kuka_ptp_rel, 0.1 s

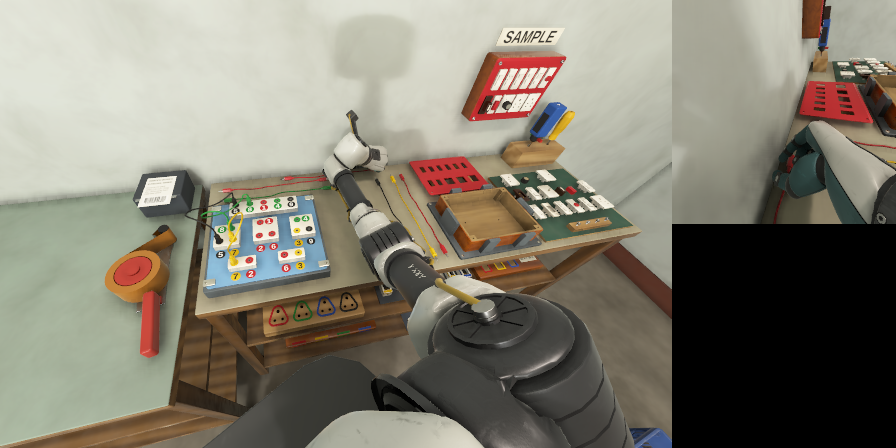R joints 44 26 51 -28 -69 123, 594 -617 45, 57 -29 -77, -45 -89 0, 5, tips 15 32 124, 15 61 125, 6 44 75, -10 40 67, -22 39 60. Torso joints 284. Base. Head -38 46. Camera 96 -54 578, 48 -42 -77, -61 -79 5

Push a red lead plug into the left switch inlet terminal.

PTP_REL {A1 0.52, A2 -0.44, A3 -2.12, A4 -0.83, A5 1.40, A6 0.95}
GRIP(5.5)
